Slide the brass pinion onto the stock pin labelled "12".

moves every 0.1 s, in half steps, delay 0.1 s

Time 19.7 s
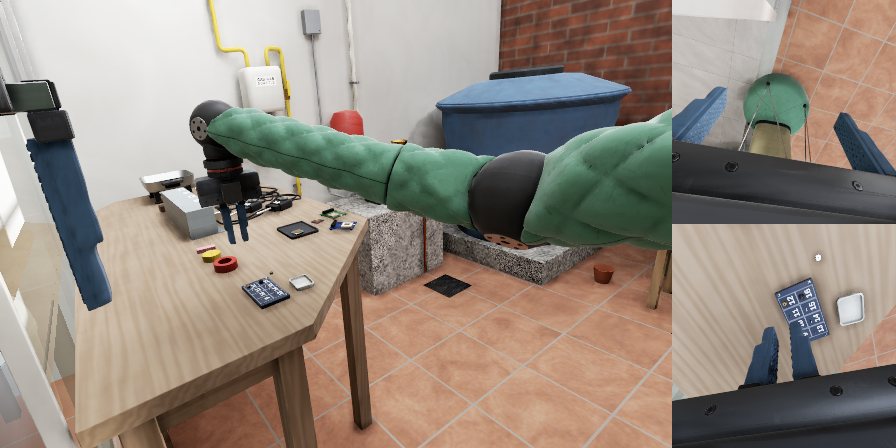C519 R447565421500600500592500540014e554536357 L457522281500600500579500562110e365494202

done
